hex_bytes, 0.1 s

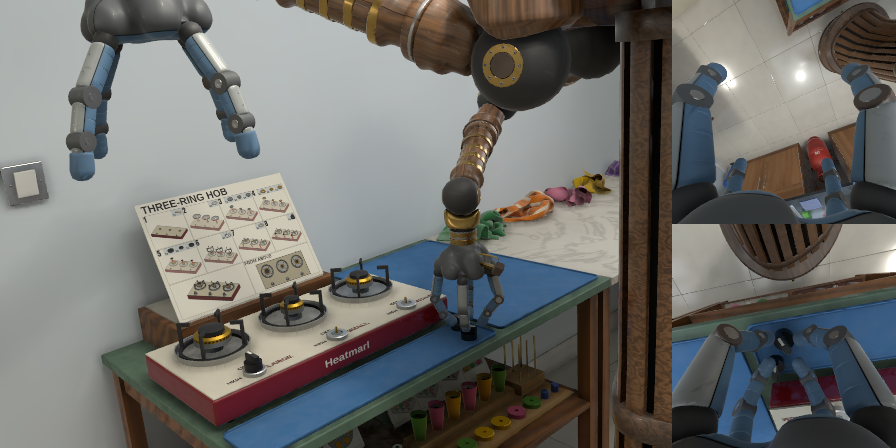R 237 610 1403, 0 100 0, -96 0 27, 44, tips 0 -32 178, 31 0 179, 0 31 179, -32 0 179. L -191 80 718, 0 100 0, 51 0 86, 195, tips 0 110 179, 110 0 179, 0 -110 179, -110 0 179. Base. Camera 661, -2 25 97, 100 10 0

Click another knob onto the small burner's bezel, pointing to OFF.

7FE7F986080D7F3800C708008008008008008008007F1803800800800800800800800800800000800800800800800800800800800800800800800800800
